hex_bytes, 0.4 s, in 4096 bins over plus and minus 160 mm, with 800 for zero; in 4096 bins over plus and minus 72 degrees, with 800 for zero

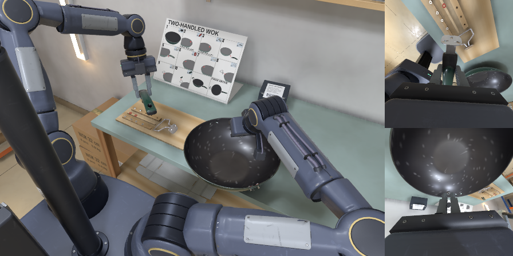R 153 570 607, -9 82 57, -99 0 -15, 7. L -170 544 784, 9 96 -26, 94 0 33, 31. Base. Camera 746, 0 67 74, 100 0 0

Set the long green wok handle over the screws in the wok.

7E681780F8028047FEF598237EE8007FE7FC801FD277B70C800
